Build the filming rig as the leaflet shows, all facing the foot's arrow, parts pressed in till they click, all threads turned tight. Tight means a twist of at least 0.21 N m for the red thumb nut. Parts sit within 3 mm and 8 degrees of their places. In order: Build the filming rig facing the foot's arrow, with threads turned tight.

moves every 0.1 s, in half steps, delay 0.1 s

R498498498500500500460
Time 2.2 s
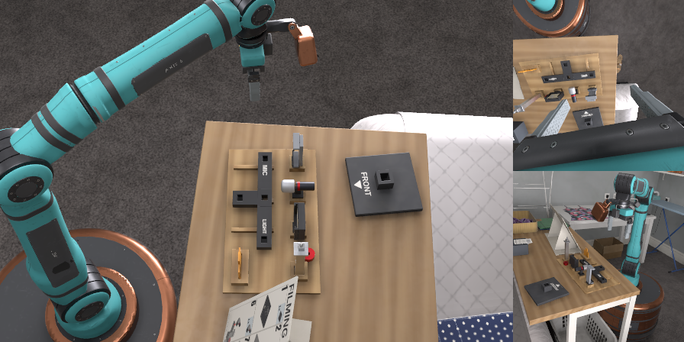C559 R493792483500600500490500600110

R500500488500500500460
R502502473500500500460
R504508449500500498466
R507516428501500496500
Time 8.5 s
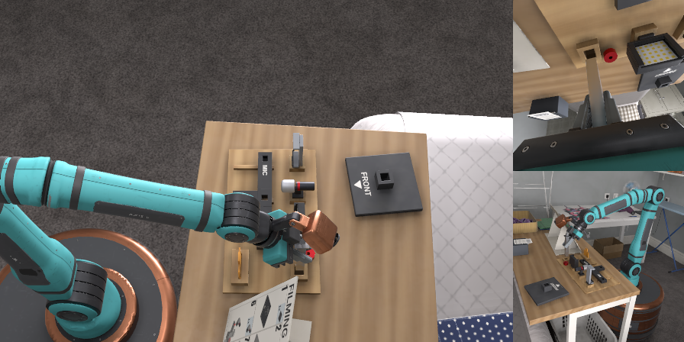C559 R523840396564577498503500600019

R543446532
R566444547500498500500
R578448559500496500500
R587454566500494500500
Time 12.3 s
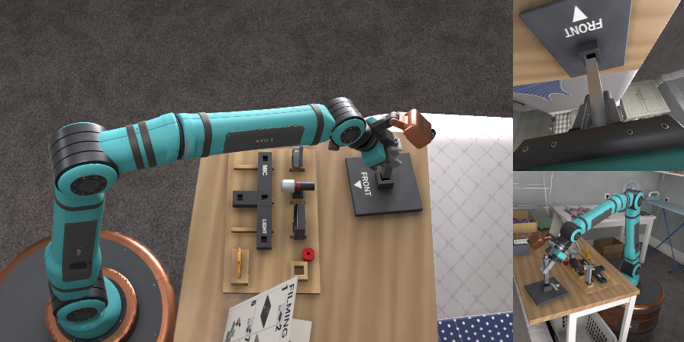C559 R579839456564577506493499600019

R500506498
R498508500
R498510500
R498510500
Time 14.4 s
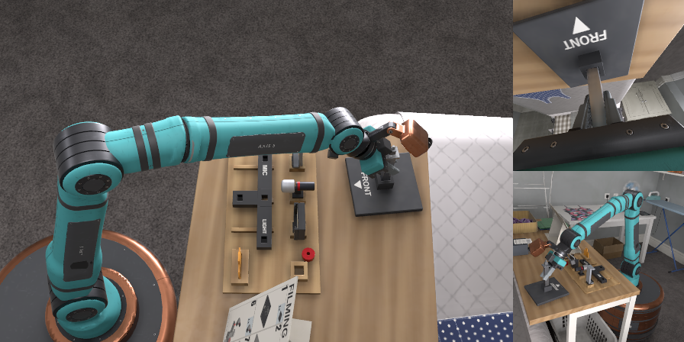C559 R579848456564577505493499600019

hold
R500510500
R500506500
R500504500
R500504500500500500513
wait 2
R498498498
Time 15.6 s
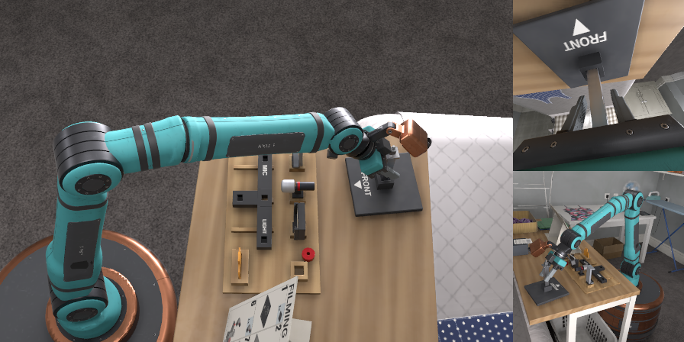C559 R578848456564577505492500600043

R438434493
R416432491
R395442486
R382458484500502500500
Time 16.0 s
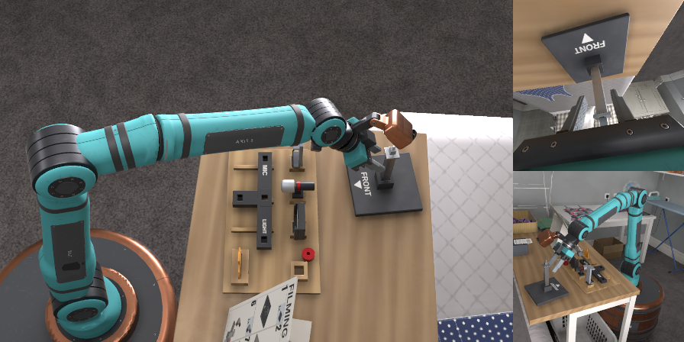C559 R566837455564577505492500600043

R376470482500504502500
R372480485500504502500
R372484485500504502524
R370488485500504502500
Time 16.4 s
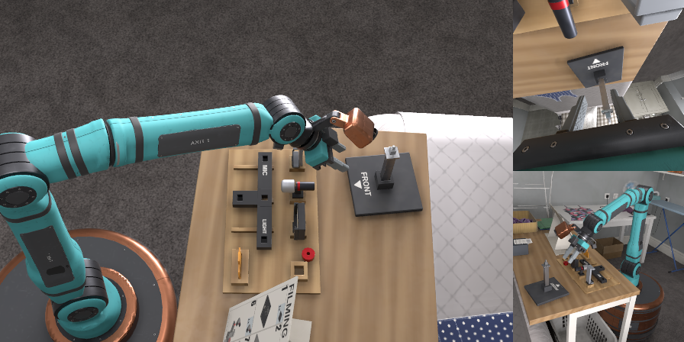C559 R544832453564577504494499600043

R372490485500506502500
R373494487
R373498487498504500500
R371506487498504502500
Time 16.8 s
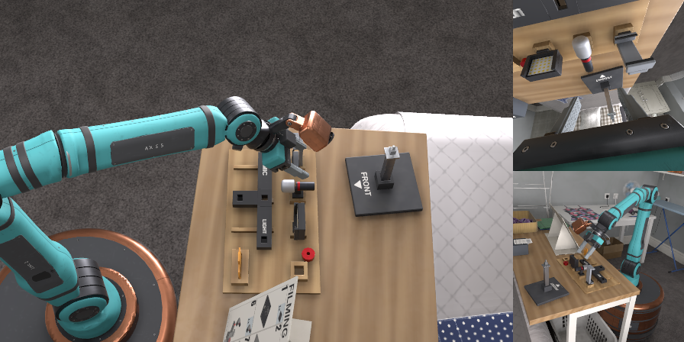C559 R520831450564577502497499600067

R373512487500506502500
R374524485500506502500
R380536484
R390554482498504502500
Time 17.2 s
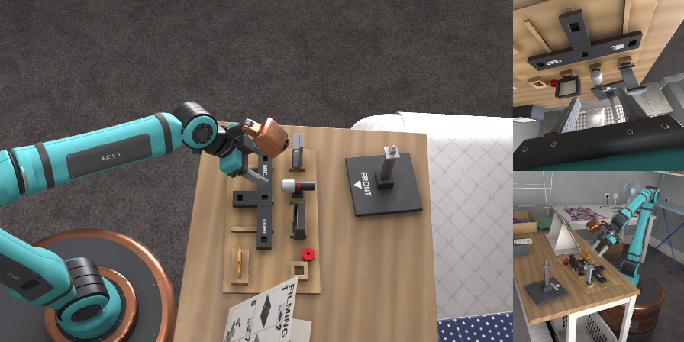C559 R497834448564577500501499600067

R405570484
R431578486
R460574490
R487558494
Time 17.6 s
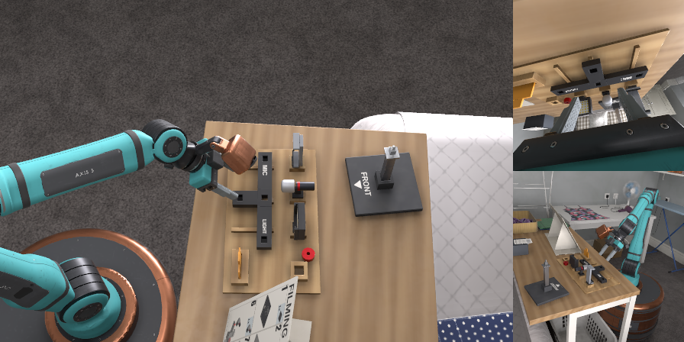C559 R481847445564577498502500600067

R502538498
R506520499
hold
hold
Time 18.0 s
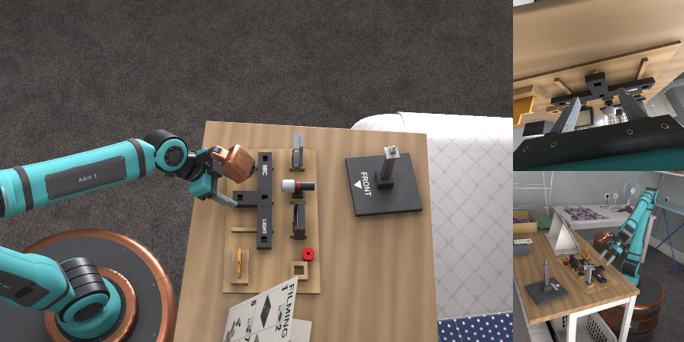C559 R481854445563578498502500600067

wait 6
R506508501
R514520502
R526534500
R532540499502500500500
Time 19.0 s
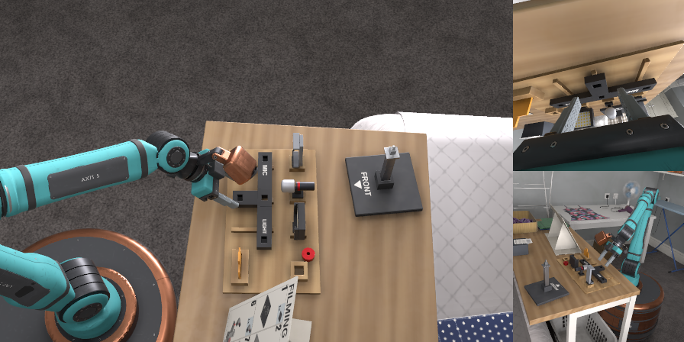C559 R482856445563578498502500600067

R532538499
R528532500
R520524499
R514518500
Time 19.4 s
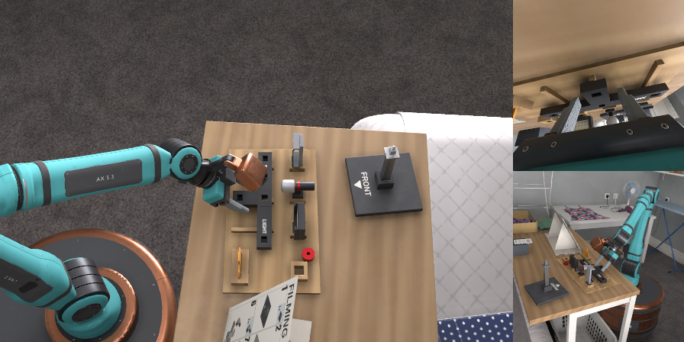C559 R488863445563578499502499600067

R508510499
hold
hold
hold
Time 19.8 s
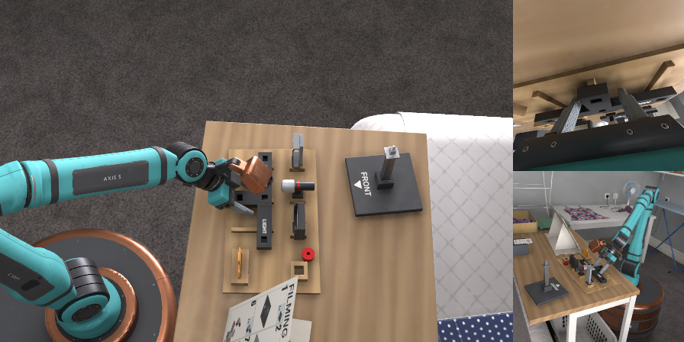C559 R490866445563578499502499600067

R498498500500500500460
R500498500500500500460
R500498500500500500460
R498498500500500500460
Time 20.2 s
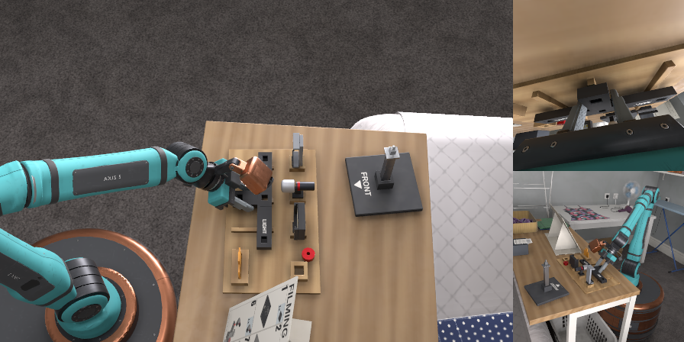C559 R490866445563578499502499600040

R498498500500500500490
R498498498500500500490
R498492498500500500490
R498484498
R498472500
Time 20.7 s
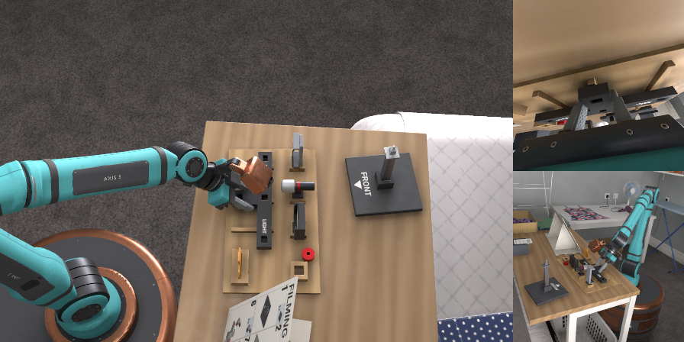C559 R490866445563578499502499600040

R498462500
R498458500500500498500
R498464500
R498474500
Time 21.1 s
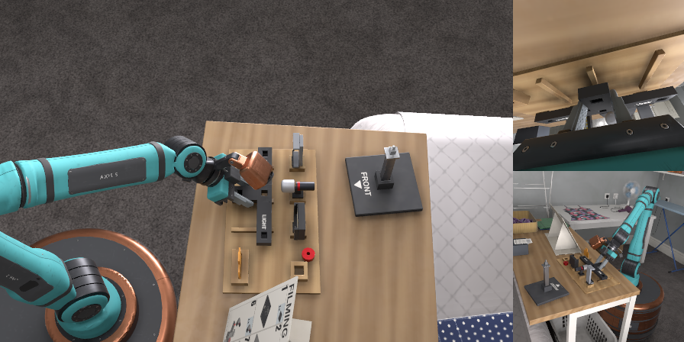C559 R490860445563578499502500600040

R500484500
hold
hold
hold
R498480498
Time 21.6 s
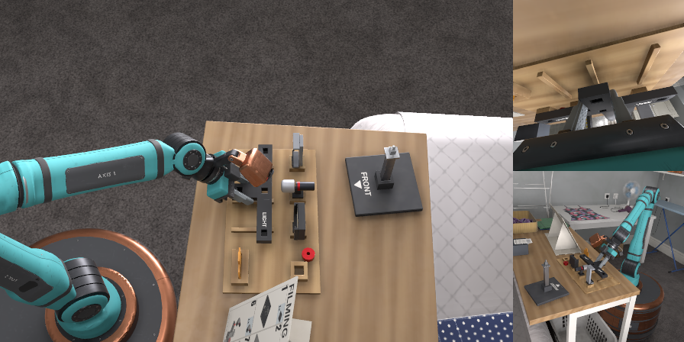C559 R490857445563578499502500600040

R500460500
R504430499
R512408502
R531394505500498500500
